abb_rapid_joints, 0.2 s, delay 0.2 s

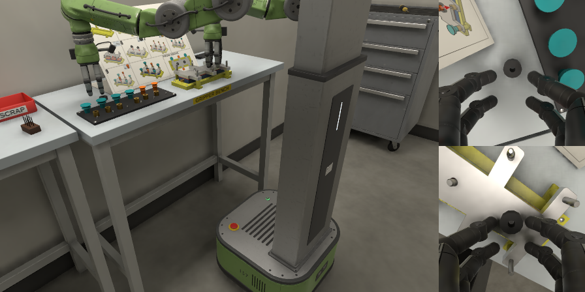R joints -36 -40 86 59 131 133 -139, 358 6 921, 0 0 -100, 59 -81 0, 33, tips 19 -25 147, 18 24 147, -18 24 147, -18 -24 146. L joints 33 1 60 42 134 129 77, 480 452 908, 0 0 -100, -91 42 0, 37, tips 18 26 147, 18 -27 147, -18 -26 147, -18 27 147. Torso joints 762. Base. Camera -509 877 1258, 60 -62 -51, -72 -69 -2
T_ROB_R: MoveAbsJ [-36.1,-39.8,86.0,58.9,131.2,132.8,-138.9], vmax, fine, tool0;
T_ROB_R: g_MoveTo 33.0;
T_ROB_R: Set_thumb [18.7,-24.7,146.9];
T_ROB_R: Set_index [18.4,24.3,146.8];
T_ROB_R: Set_middle [-18.4,24.1,146.6];
T_ROB_R: Set_ring [-18.4,-24.3,146.4];
T_ROB_L: MoveAbsJ [32.6,0.9,60.0,41.6,134.0,128.6,76.6], vmax, fine, tool0;
T_ROB_L: g_MoveTo 36.7;
T_ROB_L: Set_thumb [18.4,26.2,146.7];
T_ROB_L: Set_index [18.4,-26.6,146.6];
T_ROB_L: Set_middle [-18.4,-26.5,146.7];
T_ROB_L: Set_ring [-18.4,26.6,146.6];
Set_torso [761.9];
Set_base [0.0,0.0,0.0];

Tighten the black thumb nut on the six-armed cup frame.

T_ROB_R: MoveAbsJ [-36.3,-39.3,85.5,59.1,130.8,133.3,-135.9], vmax, fine, tool0;
T_ROB_R: g_MoveTo 7.1;
T_ROB_R: Set_thumb [18.7,-13.3,144.2];
T_ROB_R: Set_index [18.4,9.5,143.2];
T_ROB_R: Set_middle [-18.4,10.4,143.2];
T_ROB_R: Set_ring [-18.4,-10.9,143.0];
T_ROB_L: g_MoveTo 36.6;
T_ROB_L: Set_index [18.4,-26.6,146.7];
T_ROB_L: Set_middle [-18.4,-26.8,146.8];
Set_base [-0.2,0.2,0.0];
